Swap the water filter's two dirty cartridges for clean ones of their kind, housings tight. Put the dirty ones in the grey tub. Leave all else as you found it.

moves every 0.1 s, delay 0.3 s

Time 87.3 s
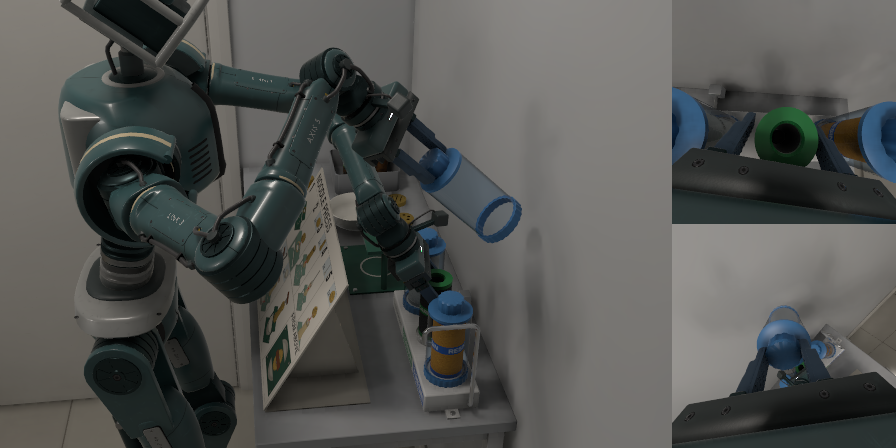C531 R535643528572569510462551423043e469640461 L549733569557582497495500400077e493664636

R511525517499505521500 L499446508496510497500
R516523529499507517500 L505449515493517496500
R520520540499508513500 L505453522492521495500e489477557
R521517545500507510500e533494545 L500463529493521496500
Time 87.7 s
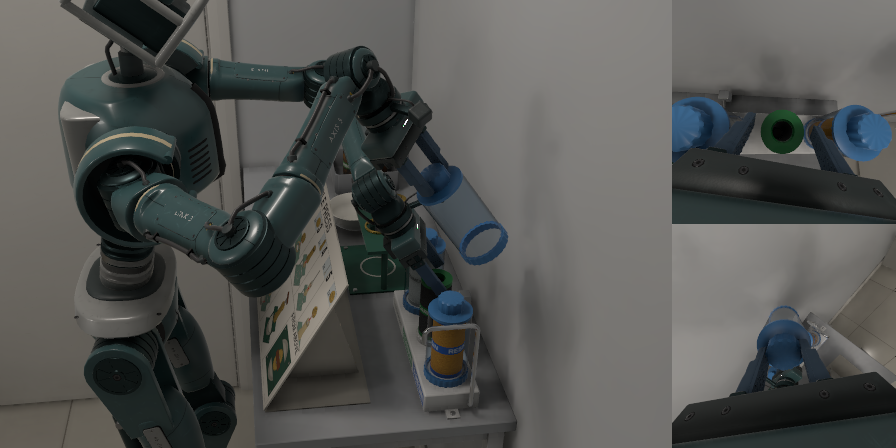C531 R536650528554583509451540422043e474639465 L546719569558582495493499400077e494656641

R518518546500504510500e529496546 L490476538495519496500
R513520547500498512500e525500546 L482487545496516496500
R505525548498490517500e523504550 L476499550498513496500
R498528546497483519500 L476503551500511496500
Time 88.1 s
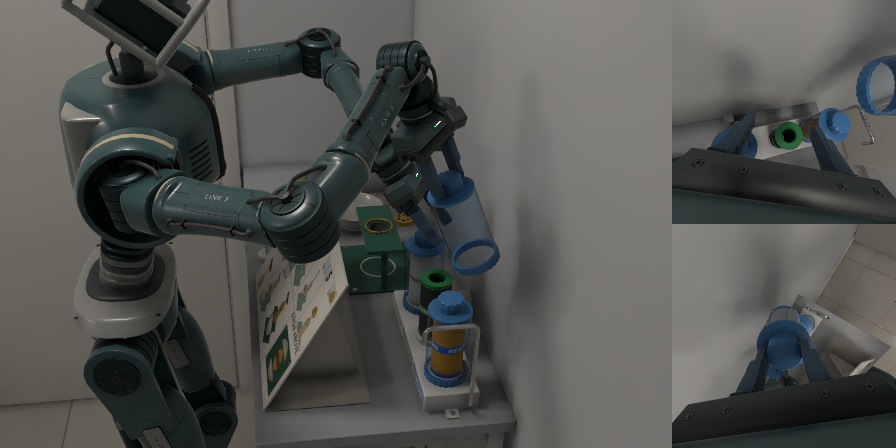C531 R544659543535593503436527428043e488638482 L547700578559576472466491406077e490646662

R495530537496482517500 L479504552501509496500
R495531525496485513500 L483502554501506495500
R497533512497492507500 L490498553501503495500
R499536504 L496495551502502495500
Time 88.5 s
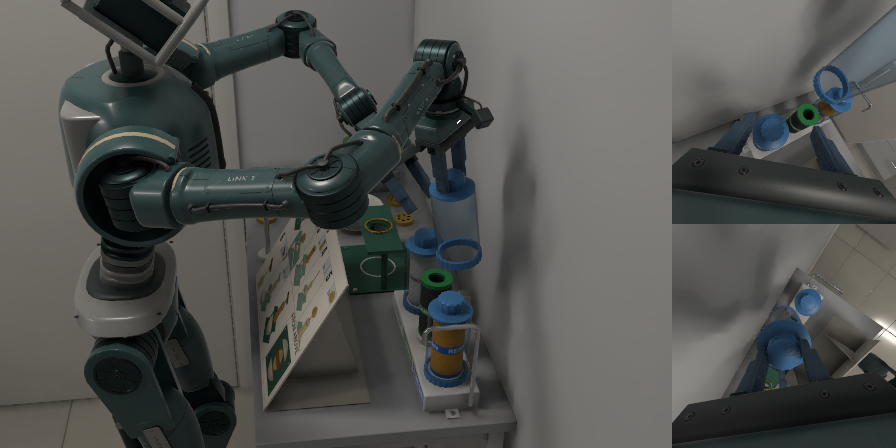C531 R546669562512599503441510420043e498639502 L539697597556571458448492415077e476646687

R500538500 L501494540502501496500
R500541499 L503495528501500497500e480496511
R500541499e500518495 L503497513
R500542499e500517497
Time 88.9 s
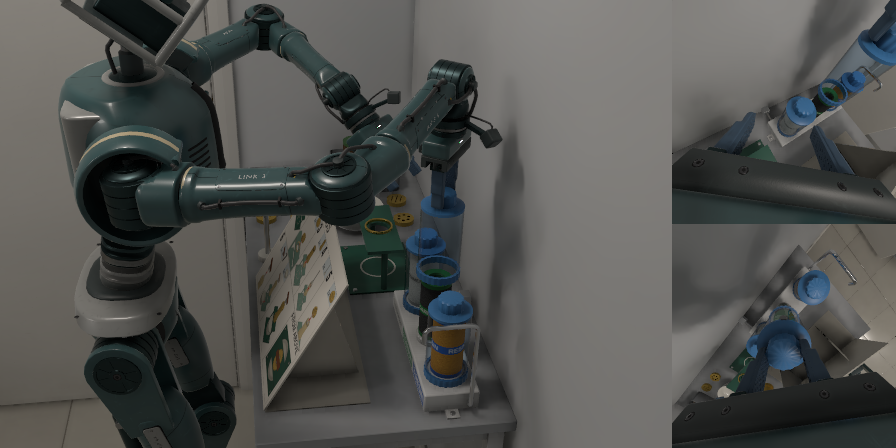C531 R545684569500600500452500412043e501645511 L534697619559568456442497419077e458648703

R500541499e499516497
R499537500500499500500
R500527500500495500500
R500518500500489500500
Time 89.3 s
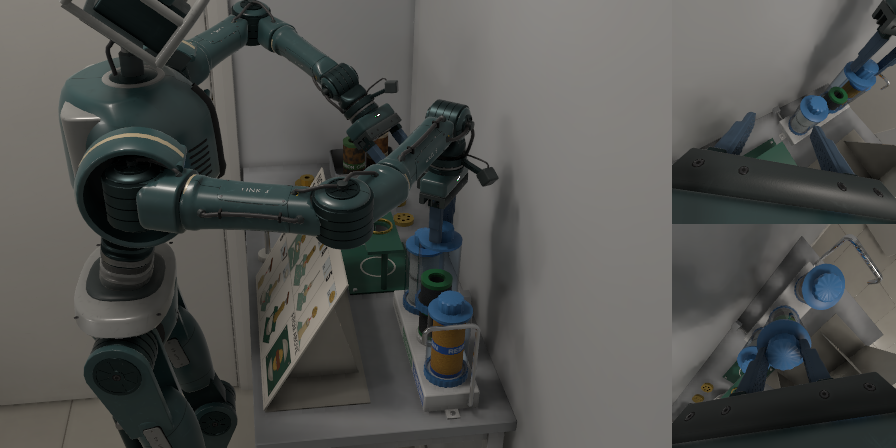C531 R545701569500600500452500412043e501653509 L534695627561566456442500419077e452646706

R500511500500478500500
R500508500500470500500
R500505500500471500500
R500504500500478501500
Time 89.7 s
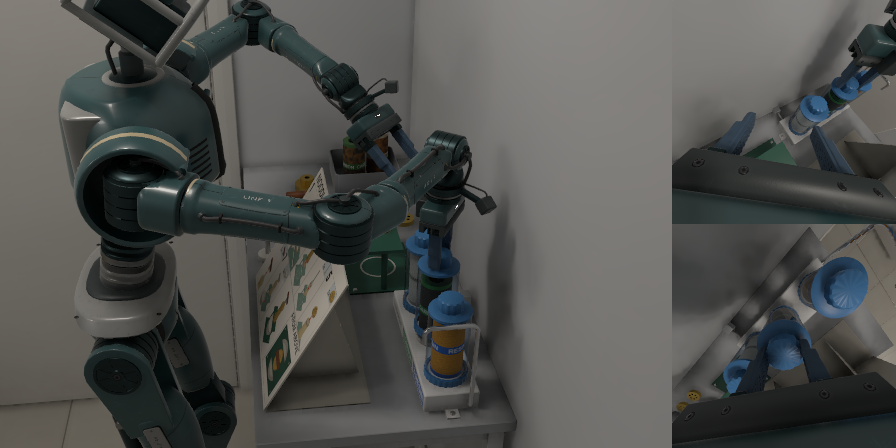C531 R545713569500600500458500409043e500659509 L534695626561567456442500419077e452646706

R499503500500488501500
R500503500
hold
hold
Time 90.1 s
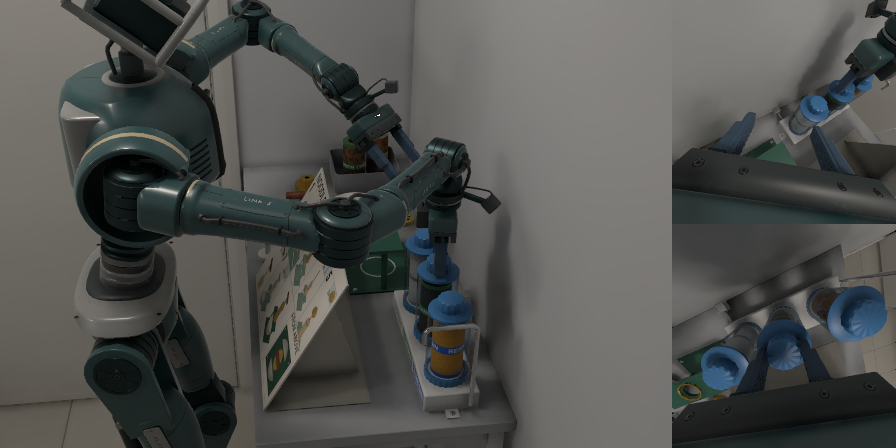C531 R545716569500600500495500400043e500660509 L534695626561567456442500419077e452646706

hold
hold
R501501501500524499500
R501501501499547499500e500500501
R501501501499559499500
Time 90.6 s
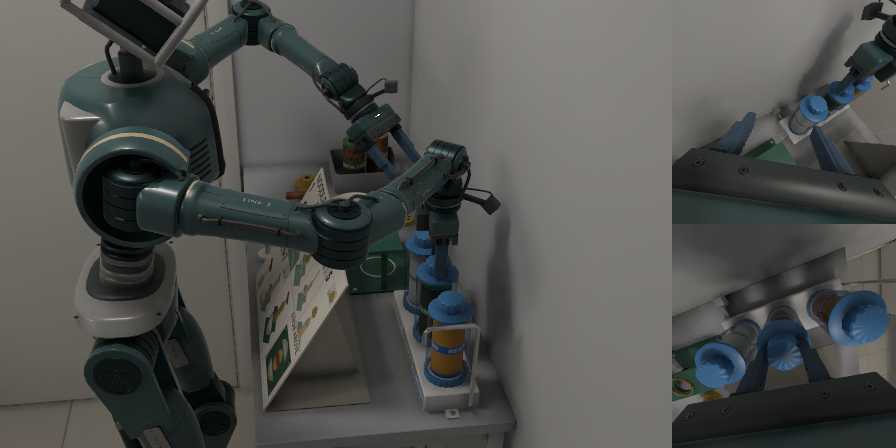C531 R544717569500600500499500400043e500661509 L534695626561567456442500419077e452646706

R501501501499560498500
R501501501499560498500
R501501501499560498500e500502501
R501501500499560499500
